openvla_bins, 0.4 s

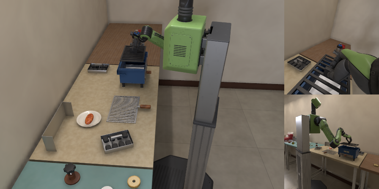R -59 -315 1678, -35 69 63, -2 -68 73, 5, tips 16 38 123, 20 59 125, 4 58 125, -13 56 123. Base. Camera 945, -1 -82 -57

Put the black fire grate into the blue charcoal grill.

128 154 146 128 128 128 0 128 128 128 128 128 128 128 127 127 128 128 128 128 128 128
